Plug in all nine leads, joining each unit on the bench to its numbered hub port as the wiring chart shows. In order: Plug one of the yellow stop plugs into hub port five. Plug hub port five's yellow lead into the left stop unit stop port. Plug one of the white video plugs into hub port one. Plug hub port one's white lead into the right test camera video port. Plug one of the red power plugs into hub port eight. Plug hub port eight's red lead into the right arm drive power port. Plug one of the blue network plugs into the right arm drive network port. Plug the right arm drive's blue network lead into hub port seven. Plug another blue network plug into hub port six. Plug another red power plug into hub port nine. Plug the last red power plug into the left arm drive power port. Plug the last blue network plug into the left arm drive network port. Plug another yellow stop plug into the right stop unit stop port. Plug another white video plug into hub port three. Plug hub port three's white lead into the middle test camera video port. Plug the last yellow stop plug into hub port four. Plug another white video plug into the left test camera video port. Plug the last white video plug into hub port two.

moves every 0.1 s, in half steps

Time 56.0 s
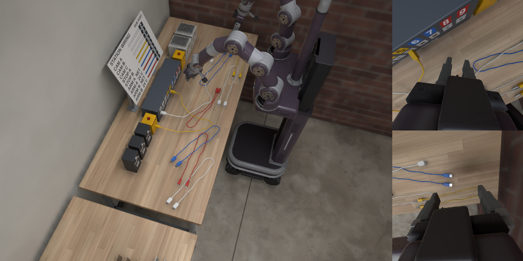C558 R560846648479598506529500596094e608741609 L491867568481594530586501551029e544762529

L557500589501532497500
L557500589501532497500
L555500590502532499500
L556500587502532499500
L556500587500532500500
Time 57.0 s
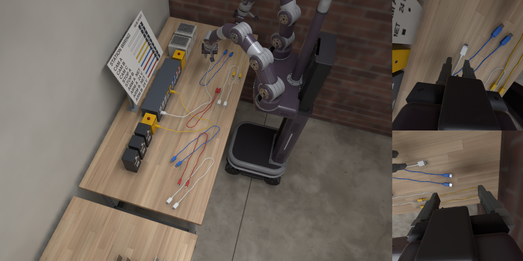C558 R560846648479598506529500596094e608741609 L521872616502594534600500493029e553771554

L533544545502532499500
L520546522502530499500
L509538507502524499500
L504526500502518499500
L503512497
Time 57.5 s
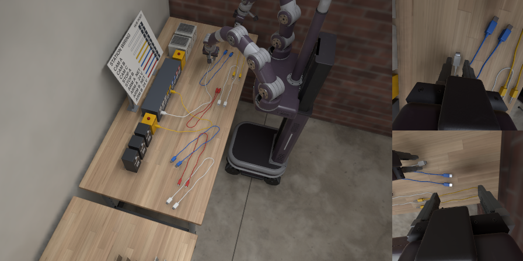C558 R560846648479598506529500596094e608741609 L525882621511594533595499470029e551781560

L501500497501502502500
L501498497
hold
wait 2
R500498496
R502496495 L500498496
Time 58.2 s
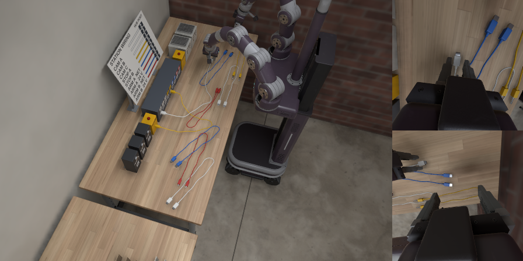C558 R559846648479598506529500596094e608741609 L524882621510594533595500470029e551781560

R502496495
hold
hold
hold
L499500498
L499506498500496500500
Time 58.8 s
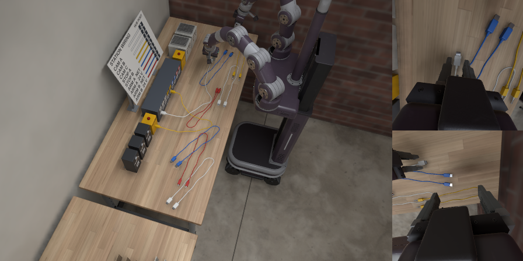C558 R560846648479598506529500596094e609741609 L524882621510594533596500471029e551782560

L500508496500492500500
L502510495500494500500
L501508497
L502508499
L501510497
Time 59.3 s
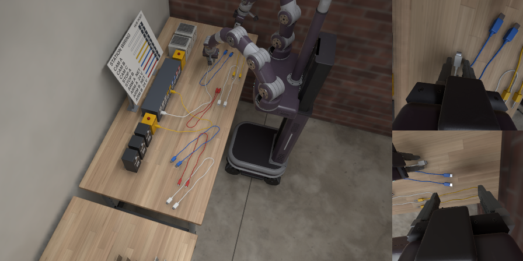C558 R560846648479598506529500596094e609741609 L524886620509594533597500474029e550783561

L501510497
L499508498
L501508497
L501510497
L501510497
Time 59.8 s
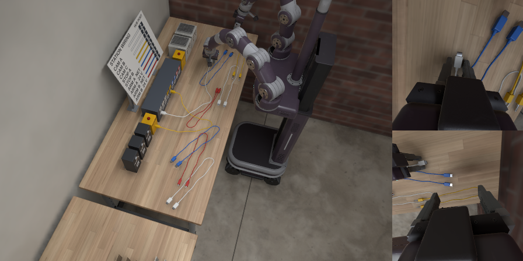C558 R560846648479598506529500596094e609741609 L524888620509594533597500474029e550785562

L501498497
hold
hold
hold
hold
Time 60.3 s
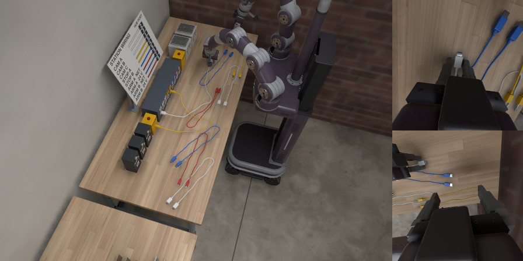C558 R560846648479598506529500596094e609741609 L524888620509594533597500474029e550785561

hold
hold
L501496497500500500471
hold
hold
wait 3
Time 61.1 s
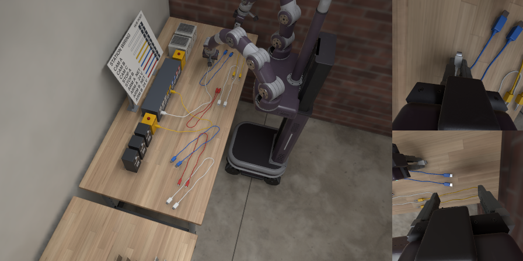C558 R560846648479598506529500596094e609741609 L524888620509594533597500474017e550785561

L501486497
L501470497500498500500
L499454492500494500500
L493444483500488500500
L484444459500480500500
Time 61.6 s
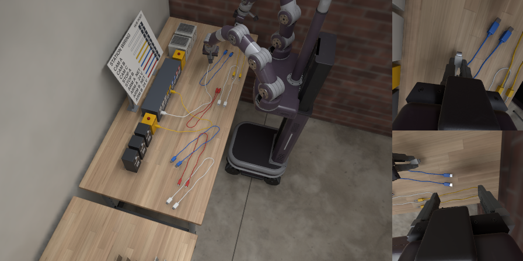C558 R560846648479598506529500596094e609741609 L523877618506594534598500481017e552778558

L472446434500474500500
L464462420499472498500
L461478412499472498500
L459488407500472500500
L460494404498472501500
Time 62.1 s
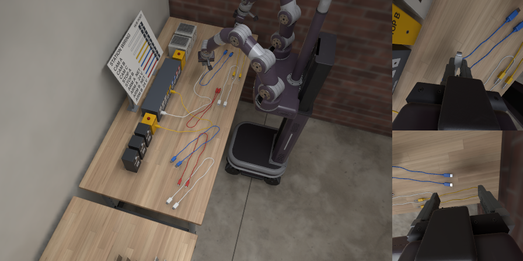C558 R560846648479598506529500596094e609741609 L513870598498594535600500505017e551766544

L460496406498472501500
L459498409498472501500
L458498405498470501500
L458496405498470501500
L460496406497472499500
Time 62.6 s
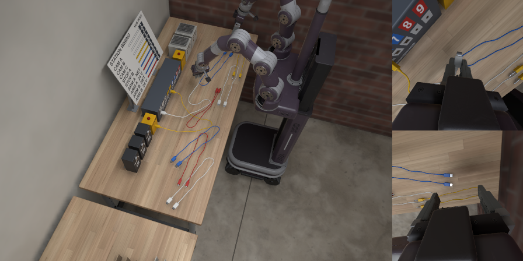C558 R560846648479598506529500596094e609741609 L501869572489594533595500532017e548762531

L460496406497472499500
L460498404498472501500
L458498405498472501500
L460496404500470500500
L460496404498470501500
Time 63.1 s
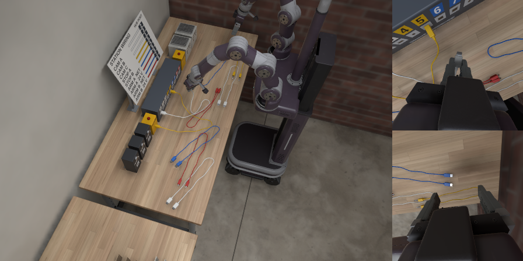C558 R559846647479598506529500596094e609741609 L489868544480594529581499559017e545761518

L460498406498472501500
L460498406498470501500
L458496405498470501500
L460496404498472501500
L460496406498472501500
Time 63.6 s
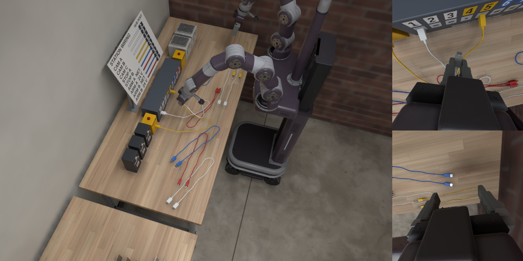C558 R559846647479598506529500596094e609741609 L477867518473594522562499578017e542762507

L460496406498470501500
L460496404498470501500
L460494406498472501500
L465496413498472501500
L469496422499472503500
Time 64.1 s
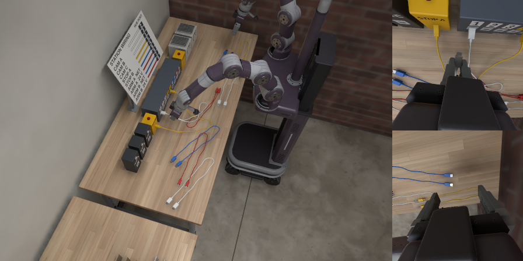C558 R559846647479598506529500596094e609741609 L466866494469594514539500592017e537766496

L477496442499476503500
L485498463498482501500
L495498483
L500496494
hold
hold
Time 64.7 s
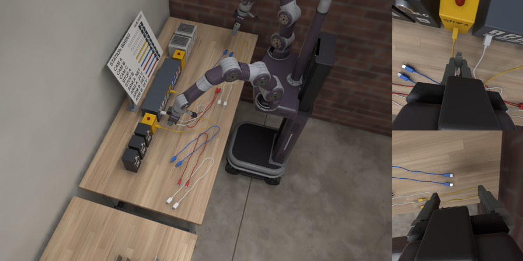C558 R559846647479598506529500596094e609741609 L463866486467594510529500596017e536768493

hold
hold
L501498504
hold
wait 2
B500504500
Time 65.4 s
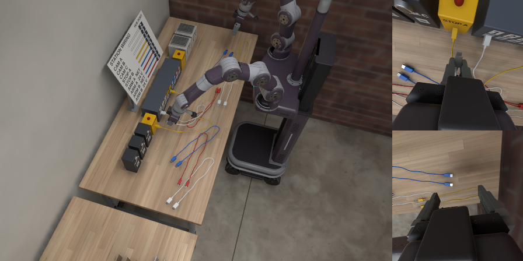C558 R559846647479598506529500596094e609741609 L463866487467594510529500596017e536768493

B499516500
B499532500
B499543500
B498547500
B498544500
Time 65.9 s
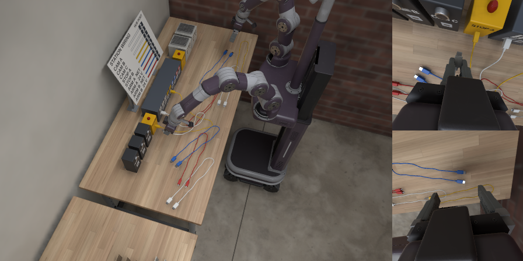C558 R555846629479598507529500596094e604741592 L459866469467594510529500596017e531768476

B499535500
B499518500
L504494511
hold
hold
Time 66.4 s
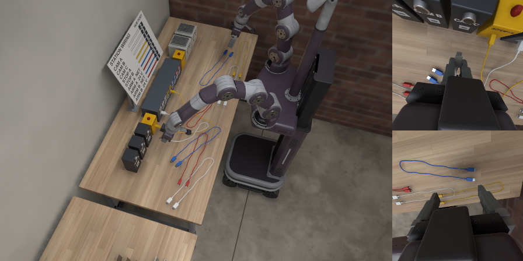C558 R553846622479598506529500596094e602741583 L457866461467594509529501596017e529768467

hold
hold
hold
hold
hold
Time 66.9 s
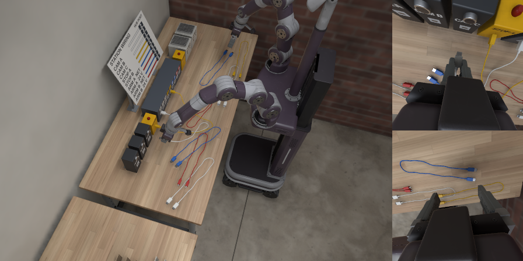C558 R553846621479598506529500596094e602741583 L456866460467594510529500596017e529768467

hold
L500498500
L491500504
L480502510
L474512515
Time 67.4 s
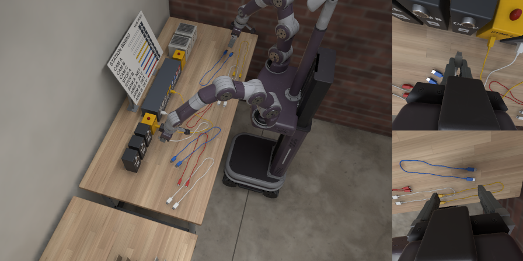C558 R553846621479598506529500596094e602741583 L454866462467594510529500596017e527769467

L472520516
L477528511
L481534507
L484530504
L487524505
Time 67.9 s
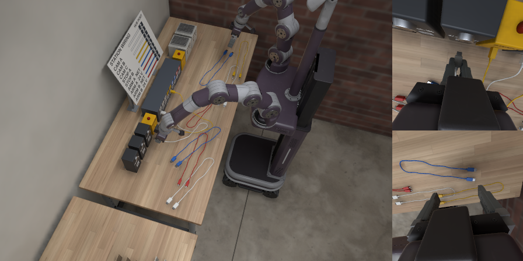C558 R553846621479598506529500596094e602741583 L448874464468594510529500596017e521778468

L487512505
L489504504
hold
hold
hold
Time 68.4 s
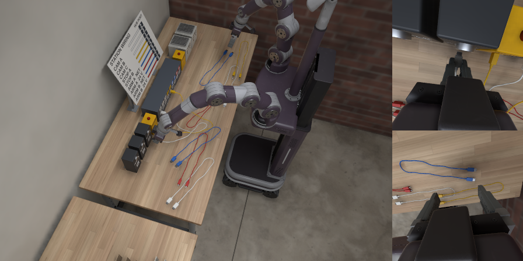C558 R553846621479598506529500596094e602741583 L445877465467594510529500596017e519780469

hold
L500498500
L496498501
L493498503500502500500
L493498503
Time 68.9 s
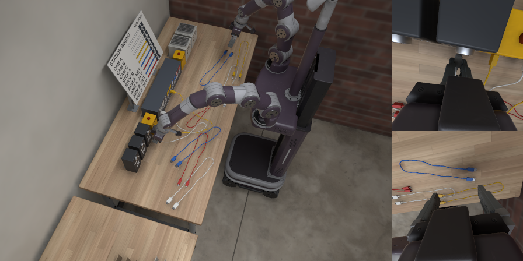C558 R553846621479598506529500596094e602741583 L444877466467594510530500595017e519781469

L493496503
L491496504
L491498504
L491498504
L491498504501500502500
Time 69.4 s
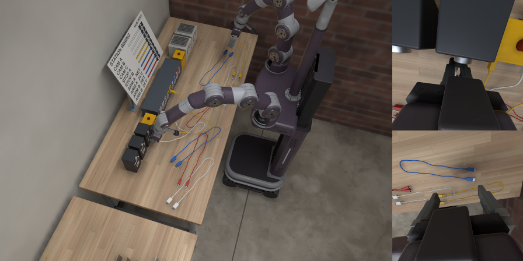C558 R553846621479598506529500596094e602741583 L441877467468594510530500595017e517783469

L489498504
L485498506
L483498505501500504500
L481498506
L479498506500500506500
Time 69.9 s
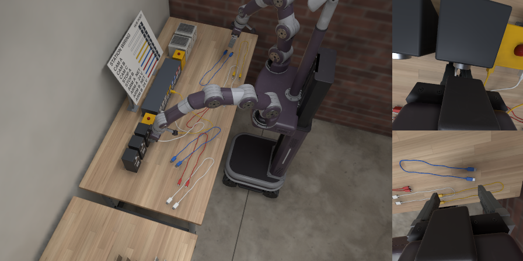C558 R553846621479598506529500596094e602741583 L440877467468594511530499595017e516785469

L479498506
L475498508
L470498510
L496500501501500502500
L496500501500500504500
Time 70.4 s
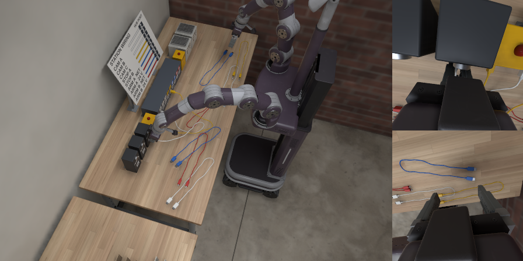C558 R553846621479598506529500596094e602741583 L440877467468594511530499595017e516786470

hold
L494500502501500502500
hold
hold
L499498503500500504500
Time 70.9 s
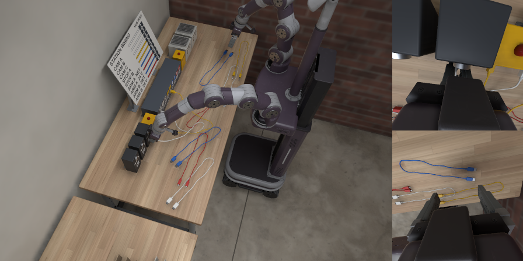C558 R553846621479598506529500596094e602741583 L440877467467594511530500595017e516785469

L503498501
L504498500
hold
hold
L504498500500500500510
L504498500500500500509
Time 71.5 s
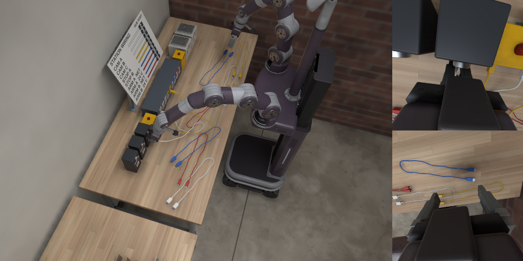C558 R553846621479598506529500596094e602741583 L440877467466593510530500595019e517784469

hold
hold
hold
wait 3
L504496499
hold
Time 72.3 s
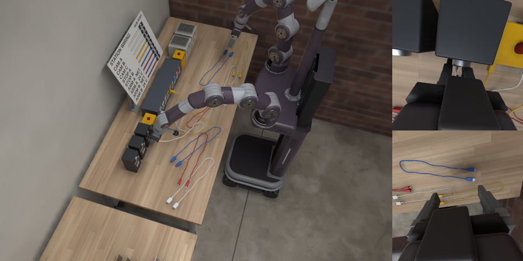C558 R553846621479598506529500596094e602741583 L440877467466593510530500595026e517784469

hold
hold
L504486500
L509472501
L522462511500506500500
L537460524502514499494
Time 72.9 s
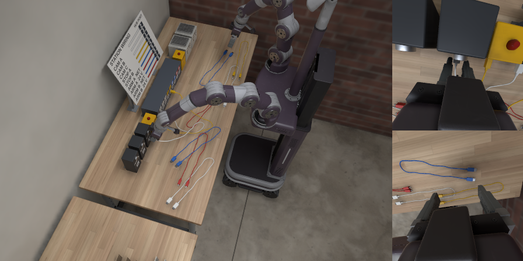C558 R553846621479598506529500596094e602741583 L442872468466593511532500595026e520779470

L552466544500522500500
L562476559500528500500
L568486568502532499500
L569492570501532497500
L567498570499530498500
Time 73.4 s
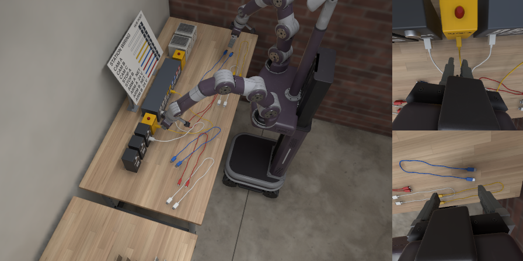C558 R553846621479598506529500596094e602741583 L457867481469593519552500585020e529767476

L569500570501532497500
L569500570502532499500
L569500570502532499500
L569500570499532498500
L569500570499530498500
